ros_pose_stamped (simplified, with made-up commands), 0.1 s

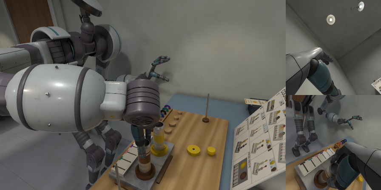R 645 -316 160, 1 0 -100, -40 92 0, 48, tips 21 24 153, 34 92 155, 9 92 154. L 477 313 249, 100 -1 -2, -2 9 -100, 119, tips 21 14 152, 30 -130 154, 6 -130 154. Base. Camera 876 -690 543, -47 79 -40, 87 49 -5
right_pose: {position: {x: 0.6447, y: -0.3161, z: 0.1602}, orientation: {x: -0.204, y: 0.979, z: -0.001, w: 0.004}}
right_gripper: {position: 0.0475}
right_thumb: {thumb_x: 0.0211, thumb_y: 0.0241, thumb_z: 0.1528}
right_index: {index_x: 0.0340, index_y: 0.0918, index_z: 0.1545}
right_middle: {middle_x: 0.0086, middle_y: 0.0923, middle_z: 0.1543}
left_pose: {position: {x: 0.4774, y: 0.3129, z: 0.2489}, orientation: {x: -0.480, y: 0.527, z: -0.475, w: 0.515}}
left_gripper: {position: 0.1190}
left_thumb: {thumb_x: 0.0214, thumb_y: 0.0136, thumb_z: 0.1519}
left_index: {index_x: 0.0299, index_y: -0.1297, index_z: 0.1536}
left_middle: {middle_x: 0.0058, middle_y: -0.1302, middle_z: 0.1545}
base: {forward: 0.0000, left: 0.0000, turn_left: 0.000}

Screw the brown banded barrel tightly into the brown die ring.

right_pose: {position: {x: 0.6448, y: -0.3158, z: 0.1600}, orientation: {x: -0.441, y: 0.898, z: -0.003, w: -0.005}}
right_gripper: {position: 0.0472}
right_thumb: {thumb_x: 0.0212, thumb_y: 0.0242, thumb_z: 0.1528}
right_index: {index_x: 0.0339, index_y: 0.0913, index_z: 0.1544}
right_middle: {middle_x: 0.0085, middle_y: 0.0918, middle_z: 0.1542}
left_pose: {position: {x: 0.4770, y: 0.3130, z: 0.2489}, orientation: {x: -0.480, y: 0.527, z: -0.476, w: 0.515}}
left_thumb: {thumb_x: 0.0214, thumb_y: 0.0135, thumb_z: 0.1519}
left_index: {index_x: 0.0299, index_y: -0.1296, index_z: 0.1536}
left_middle: {middle_x: 0.0058, middle_y: -0.1301, middle_z: 0.1545}
